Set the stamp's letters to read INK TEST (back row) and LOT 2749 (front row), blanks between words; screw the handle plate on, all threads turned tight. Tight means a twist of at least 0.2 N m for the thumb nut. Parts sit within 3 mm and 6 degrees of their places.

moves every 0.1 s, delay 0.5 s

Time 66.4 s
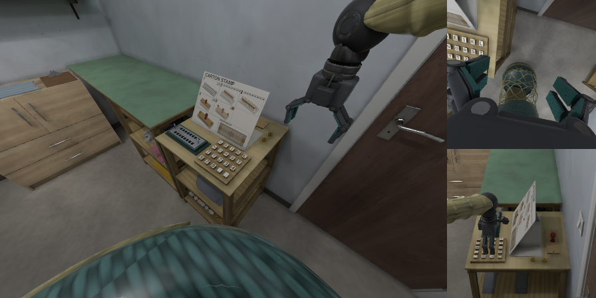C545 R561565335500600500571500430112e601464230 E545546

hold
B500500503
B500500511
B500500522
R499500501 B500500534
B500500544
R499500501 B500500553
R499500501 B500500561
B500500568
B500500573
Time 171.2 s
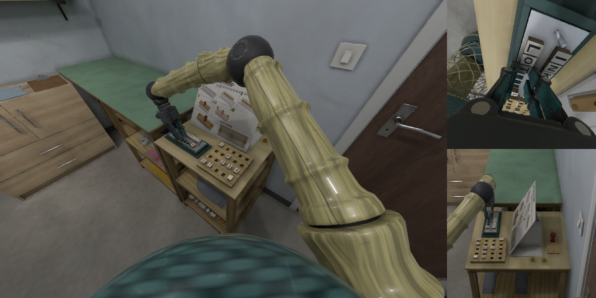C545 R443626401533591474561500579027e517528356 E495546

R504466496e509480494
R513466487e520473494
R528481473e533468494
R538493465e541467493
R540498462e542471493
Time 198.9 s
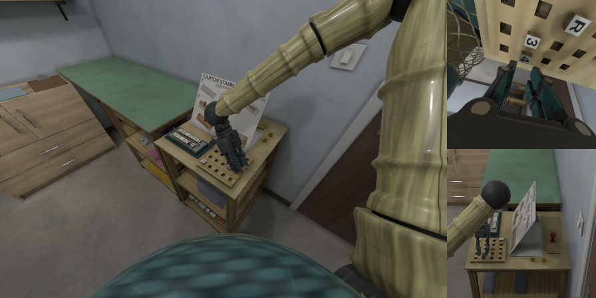C545 R516621347539587471560500580029e580492337 E495546

hold
hold
R500500500500500500485
hold
hold
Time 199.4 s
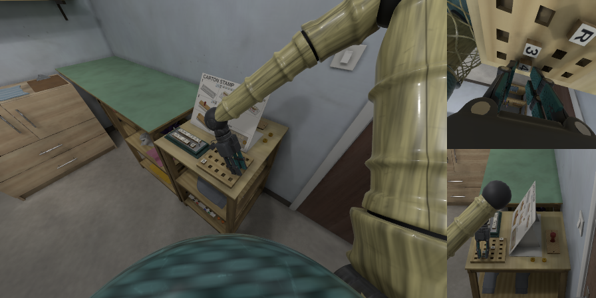C545 R515627346539587470560500580029e578494339 E495546

hold
hold
R499498500
R499496500500500500490e503500499
R500490500e505497496
R500482500e507492492
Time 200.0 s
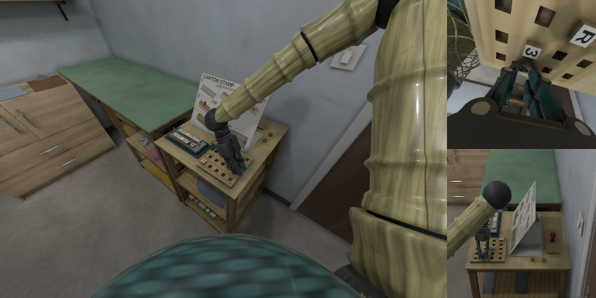C545 R515627347539587470560500580021e578495340 E495546

R497470501e508486487
R493464504e504485486
R480472514e489492496
R466486524e474503509
R458496530e464510516
R458500531e462512517
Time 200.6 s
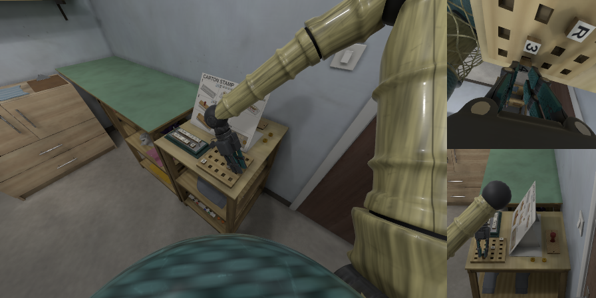C545 R515623347538588471560500580021e579493338 E495546

R458500530e463513515
R458501530e463515514
R458502530e463516514
R458501530e463516513
R458501530501501500500e463518511
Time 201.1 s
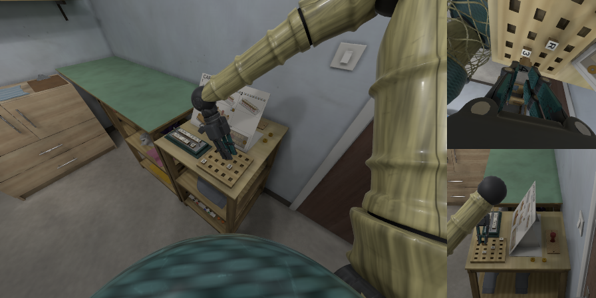C545 R503611356539587470561500580021e572491338 E495546

R459501530e463520510
R460502529e463521509
R462505527e464522509
R471516520
R483525512
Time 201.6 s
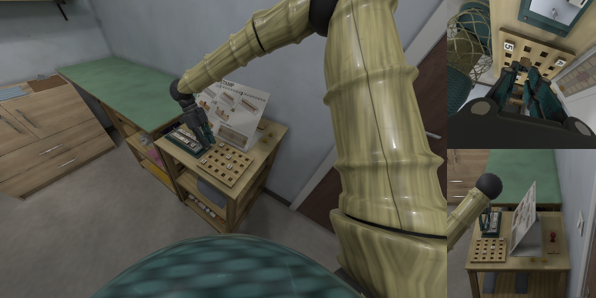C545 R480611373539587470561501580021e551499346 E495546

R492525505501500501500
R498517502
R500508500
hold
hold
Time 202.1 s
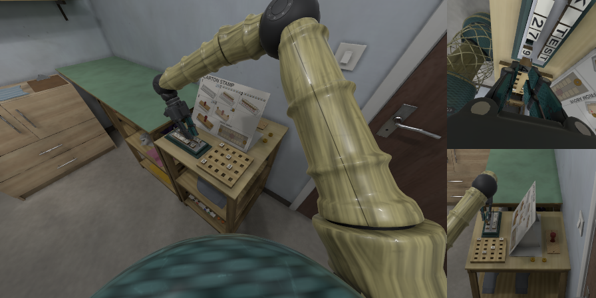C545 R461613387539587470561500579021e532511351 E495546

hold
R500502500
R500504500
R500505500
R500505500
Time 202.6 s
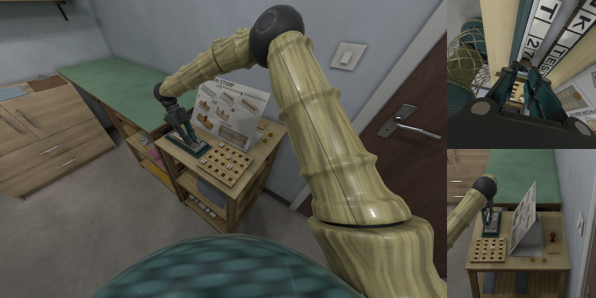C545 R458621389538588470561500579021e529515353 E495546

R500504500
R500504500
R500504500
R500505499e501505503
R499505499
R500504500
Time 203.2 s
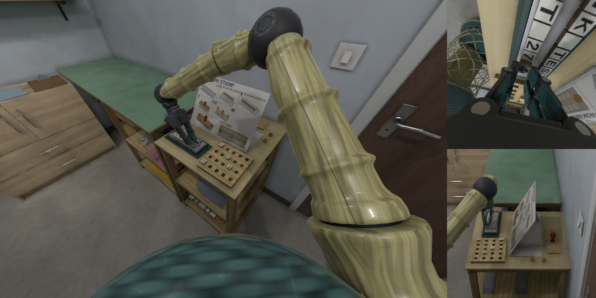C545 R458623389538588470561500579021e528516353 E495546

R500502500
hold
hold
R500500500
hold
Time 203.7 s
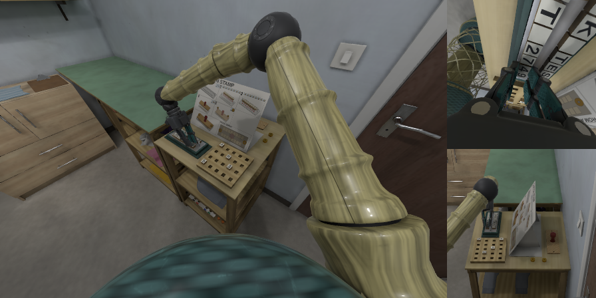C545 R458626389538588470561500579021e528518354 E495546

hold
hold
R500500500500500500510
R500500500500500500508
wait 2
R500498500
R500493500
R500483500500500500529
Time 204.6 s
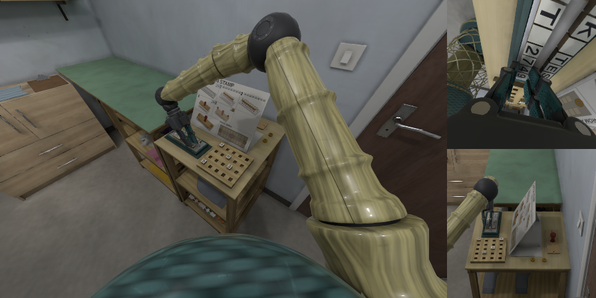C545 R458626389538588470561500579028e529518354 E495546

R500470499
R500458500e507480491
R501451501e509478490
R503448502500500500500e510477488
R506447504500500501500e511477487
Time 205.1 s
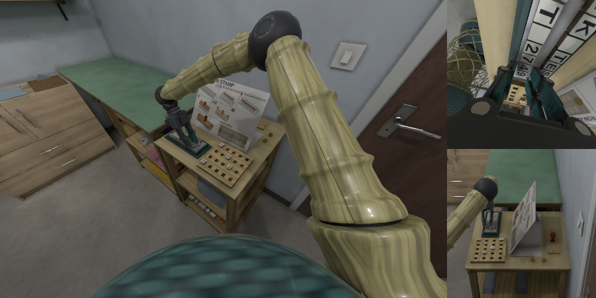C545 R458622389538588470561500579030e529516353 E495546

R510448507501500501500e514478488
R514450511501500501500e516480489
R519453514501500502500e519481490
R524457517502500503500e524484491
R529461521503500504500e527487493
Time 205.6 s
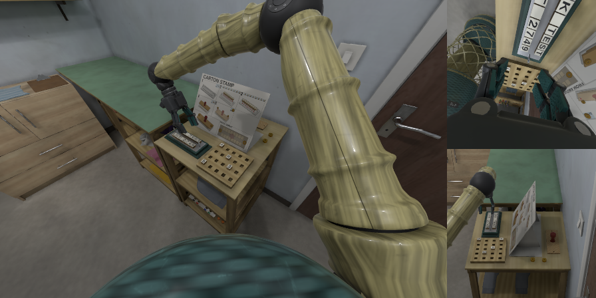C545 R459599390537588471561500579060e532506349 E495546

R533467525503500504500e529490494
R536474527504500504500e530493496
R539480529504500505500e532496497
R541486530504500505500e533499498
R543491531504500505500e534502500
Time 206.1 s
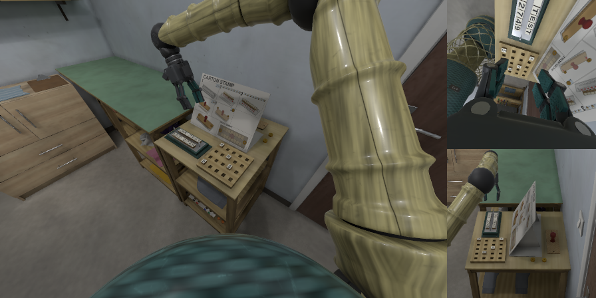C545 R469573397533591474561500579060e543495343 E495546

R542495531505500505500e533504500
R542497531505500505500e532506500
R543499531505500505500e531508501
R543500532505500506500e531509501
R543500532505500506500e529510501
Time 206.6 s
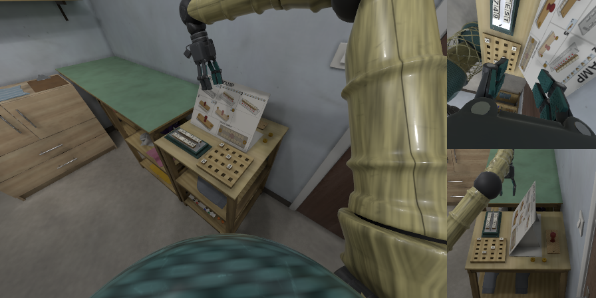C545 R490562412524595481561501579060e560492341 E495546

R542500531505500505500e527511501
R542500530505500505500
R542501531505500506500
R541507530505500505500
R538518527504500504500e522519505
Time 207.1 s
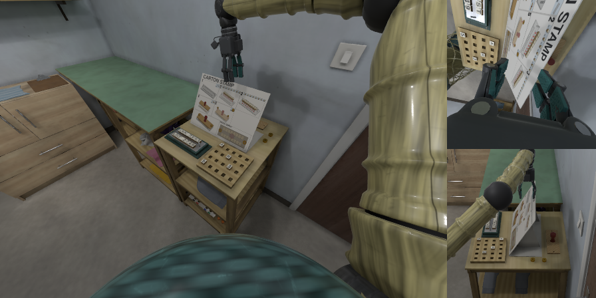C545 R514561430514598489561501579060e577496341 E495546

R530530522503500504500
R518543514503500503500
R508549507
R501552501e509519507
R499552500e508520508
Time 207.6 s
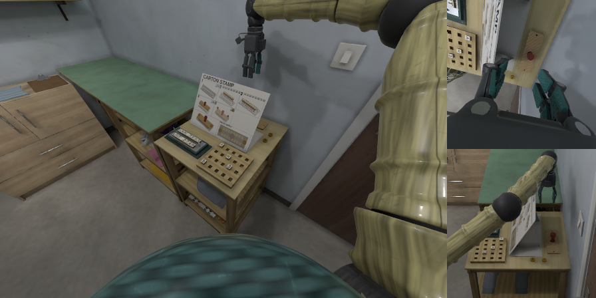C545 R537563446503600497561500579060e590503342 E495546

R500551500e506519508
R501546501e504518508
R501541501
R502535502
R502525502
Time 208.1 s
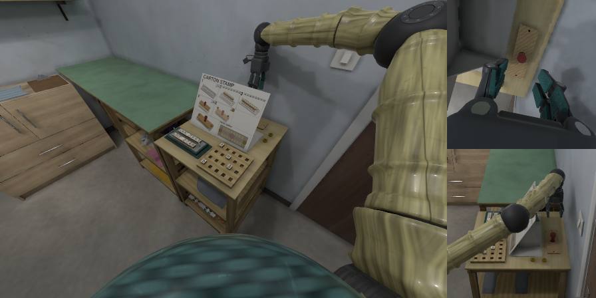C545 R544588452500600500561500579060e599514346 E495546

R500515501
R499505499
hold
R500499500
hold
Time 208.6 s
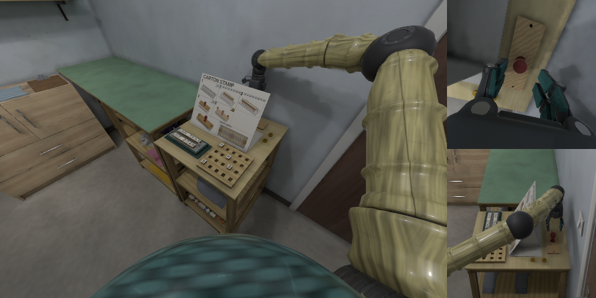C545 R545611453500600500561500579060e600523350 E495546

hold
hold
hold
hold
R499499499
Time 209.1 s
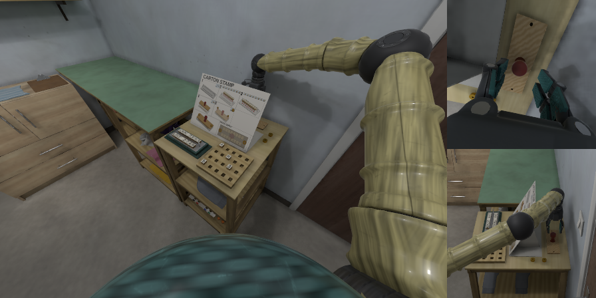C545 R545613453500600500561500579060e600525351 E495546

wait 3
R498505499
R497511498
R496519499e500510504
R498524499500500500488e501513505
R499522499
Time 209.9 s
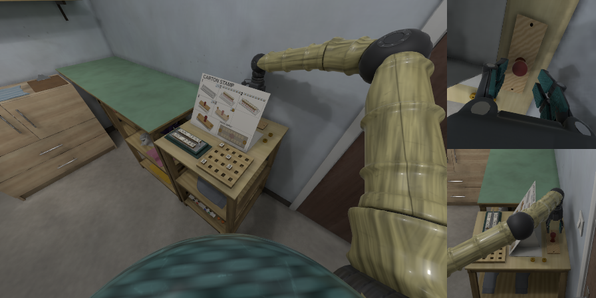C545 R545613453500600500561500579060e600525351 E495546

R500514500
R499506500
hold
hold
R500500499500500500472
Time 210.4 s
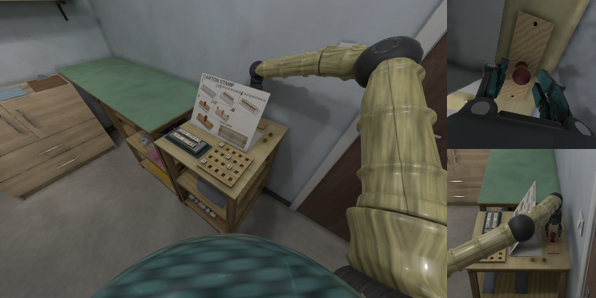C545 R544622452500600500561500579051e600528352 E495546

hold
hold
hold
R500498500
R500497500
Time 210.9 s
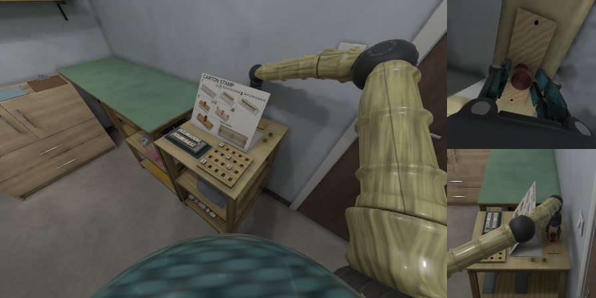C545 R543625452500600500561500579048e599530353 E495546

R500493500
R499488500
R499476500
R499462499e501485494
R499451499e501482492
R500446499e499480491
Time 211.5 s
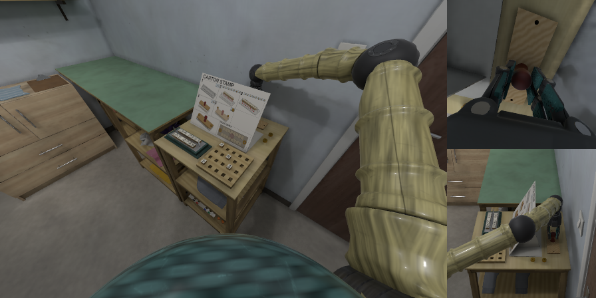C545 R544624452500600500561500579033e600529353 E495546

R500444500e497479491
R499443500e495479492
R499443500e493480492
R499443500e492481493
R498444499e490482493
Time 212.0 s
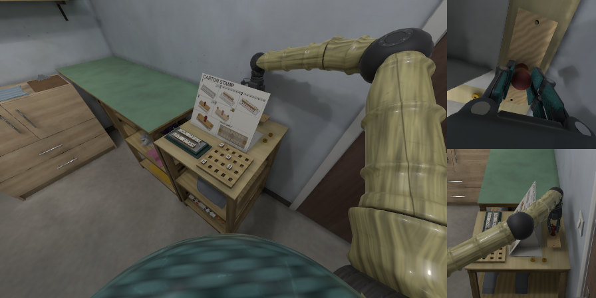C545 R543609452500600500561500579033e600523350 E495546

R495444497e488481493
R486448493e486482494
R475453489
R464465484
R456478480
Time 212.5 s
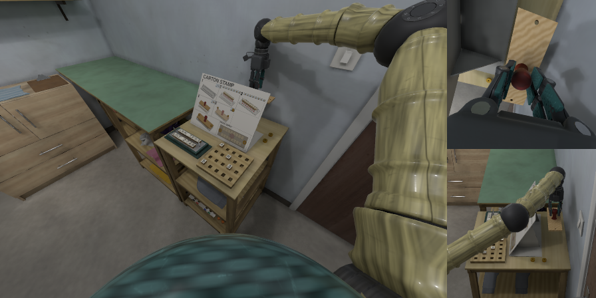C545 R544579452500600500561500579033e598512345 E495546

R451489477e483487496
R449495476e484490498
R449498476e482490498
R449499476e480490498
R448500476e478491498
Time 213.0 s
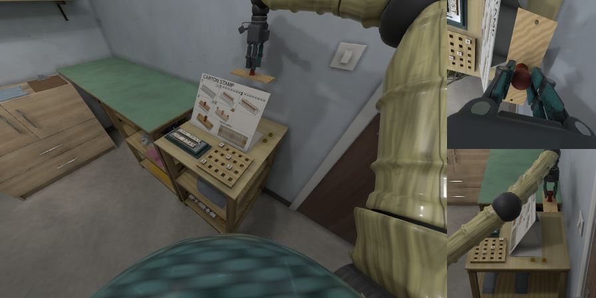C545 R534553448500600500561500579033e589502341 E495546

R449501476e476492499
R450505476e476494499
R450509476e476496500
R452514477e476498502
R455520479e477500503
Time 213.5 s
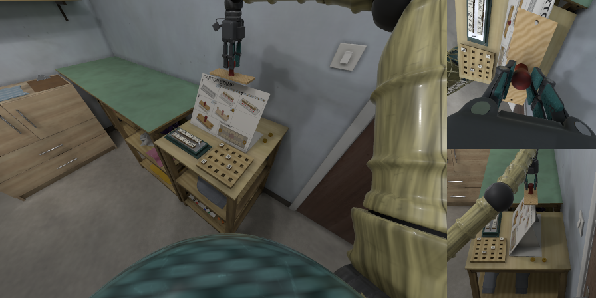C545 R506550435500600500561500579033e579495340 E495546

R461526482e479503504
R468531485e483505505
R473535487e486508507
R478537490e489509508
R483540492e491511509
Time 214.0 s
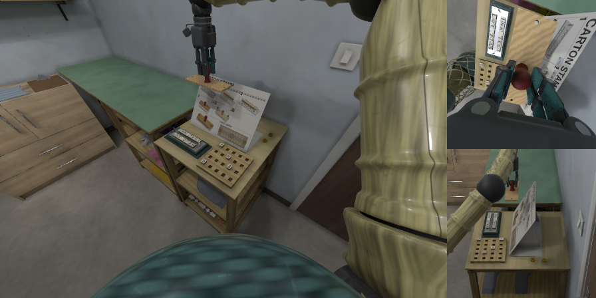C545 R479554422501600500561500579033e566492340 E495546

R488542494e493513509
R492544495e494514510
R494544497e495514510
R497544498e496515510
R499543499e497516510
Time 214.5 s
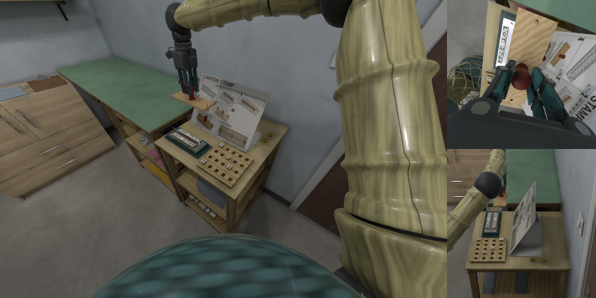C545 R462572414500600500561500579033e556495343 E495546

R500536499
R500524500
R500512500
R500504500
hold
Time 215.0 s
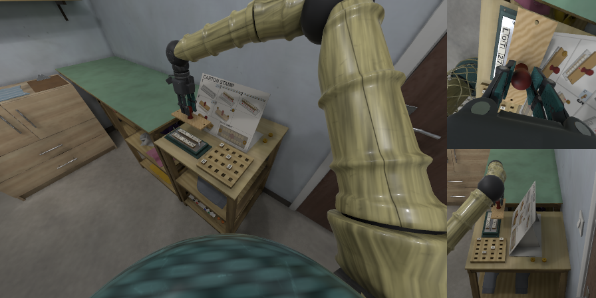C545 R457596412500600500561500579033e552503348 E495546

R500499499
hold
hold
hold
R496499495
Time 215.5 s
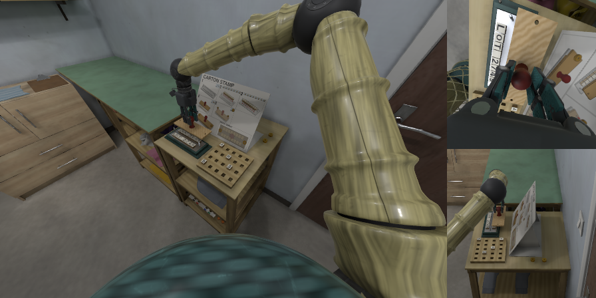C545 R457608412500600500561500579033e551507351 E495546

R492500489
R486500481
R482500477500499500500e491495496
R485502481e493498498
R491503488
R497501495
R499500498
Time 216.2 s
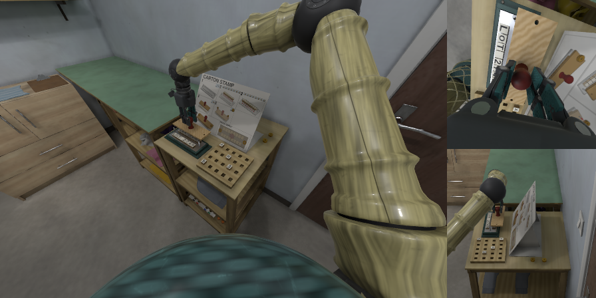C545 R456608410500600500562500579033e550506351 E495546

hold
hold
hold
R500501500
R500503500
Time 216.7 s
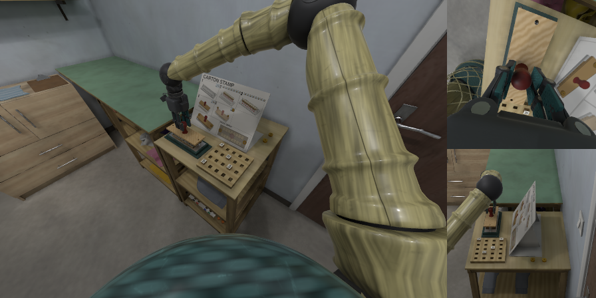C545 R450609402500600500561500579033e547504349 E495546

R500504500
R500504500
R500504499
R500505499
R500505500
R500504500
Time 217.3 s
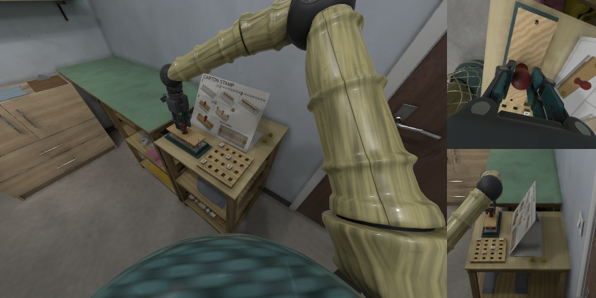C545 R450610402500600500561500579033e547505350 E495546

R500504500
R500504499
R499504499
R499504500
R500503500
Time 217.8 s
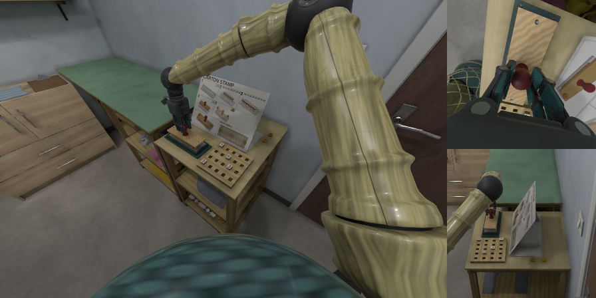C545 R450613402500600500561500579033e546506350 E495546

hold
hold
hold
R500501500500500500512
hold
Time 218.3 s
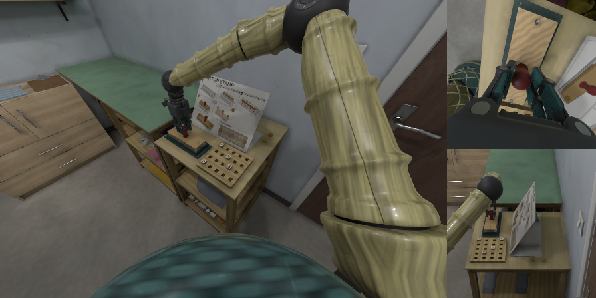C545 R450615402500600500561500579033e545507351 E495546

hold
hold
R500496500
R500490500
R503482498500500500497e507493496
R509473495e515487493
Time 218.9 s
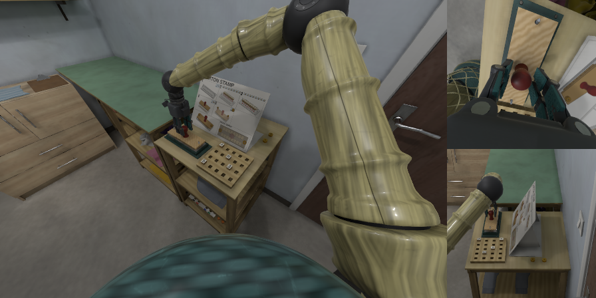C545 R450616402500600500561500579045e545507351 E495546

R520474490501500501500e526481489
R536485484501501502500e539480487
R547496479501501502500e547482485
R551500478501501502500e550484484
R550500477501500502500e550486482
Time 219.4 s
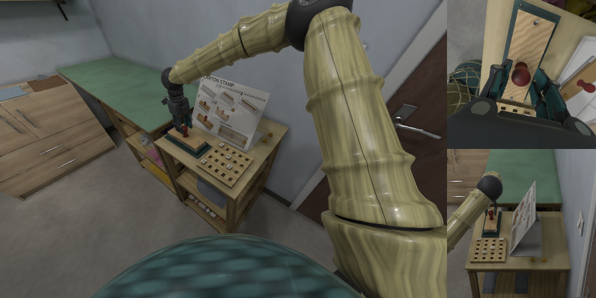C545 R450612402500600500561500579043e547505350 E495546

R550499477501500501500e549488481
R551500477501501501500e550490479
R551500478501501502500e550491477
R550500477501501502500e550494475
R550499477501501501500e550496473
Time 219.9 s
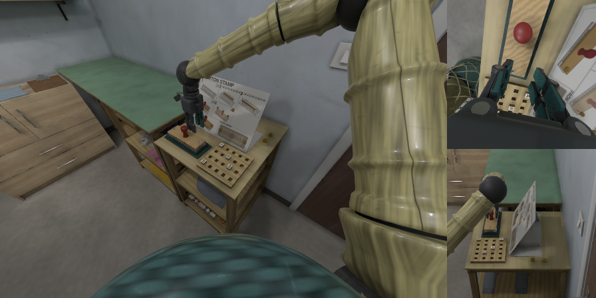C545 R470605393497600503562500579042e568495342 E495546

R550500477501501501500e550499472
R551500478501501501500e551501469
R551500479501500501500e551505468
R551501482501500501500e552509467
R552504489501501501500e550515468
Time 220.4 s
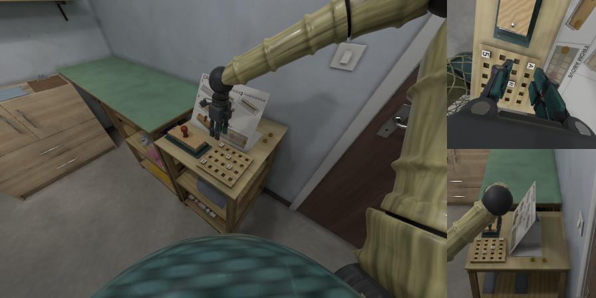C545 R497605380493600506563500578042e595490330 E495546

R552508501501501501500e546521474
R549512515e537523483
R543516528e525523495
R538519536
R535520540
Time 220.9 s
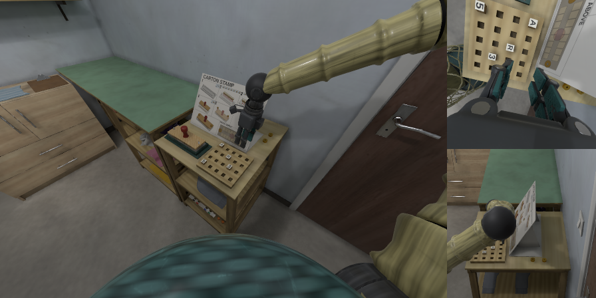C545 R524605368489599509563500578042e624492312 E495546

R533519541
R532519541e505520513
R523520540
R508523536
R494522528
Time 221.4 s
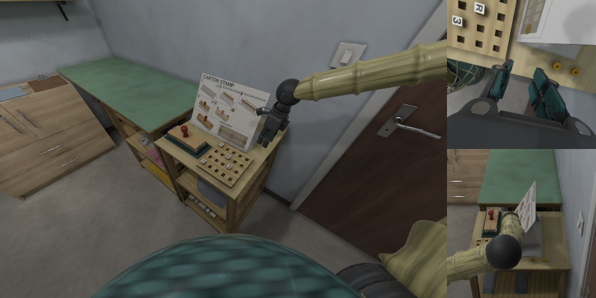C545 R549612377487599510564501577042e642504305 E495546

R489515518
R491508510
hold
hold
hold
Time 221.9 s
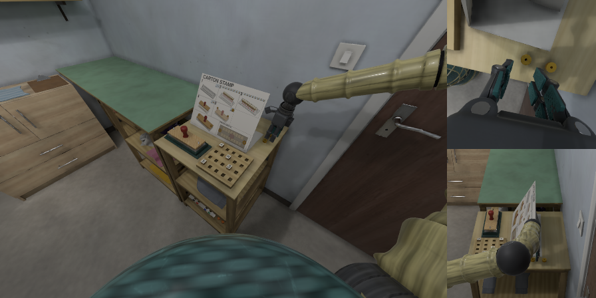C545 R562623398487599509564501577042e642513313 E495546

R498501499
R496504498
R495509497e500505504
R495512498500500500495e500506505
R498511499e499504504
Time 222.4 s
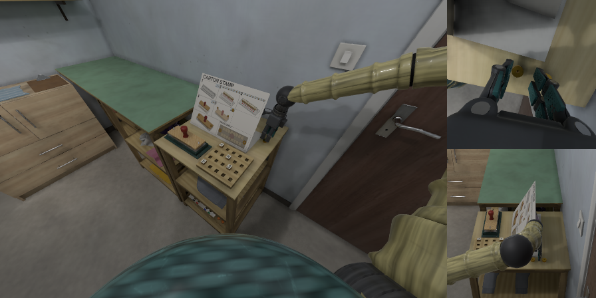C545 R559628403488599510564500577042e637514319 E495546

R499507500
hold
R499500499500500500477
hold
R500500500
